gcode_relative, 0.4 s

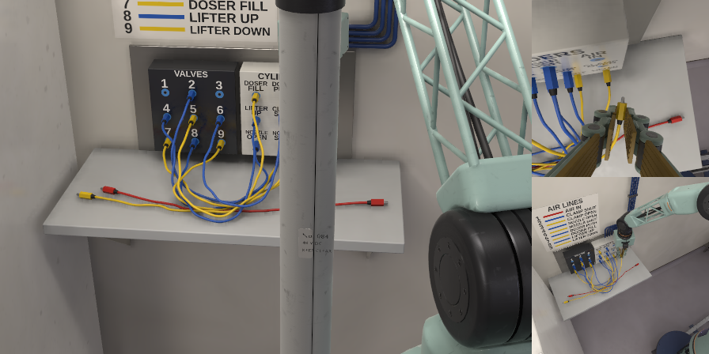R 851 242 147, 8 -3 -100, -31 -95 1, 13. Camera -681 174 856, 87 10 -48, 10 -99 -1

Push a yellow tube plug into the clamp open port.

G91 G1 X30.7 Y11.4 Z-7.3 A0.4 B0.1 C13.6 S0.3
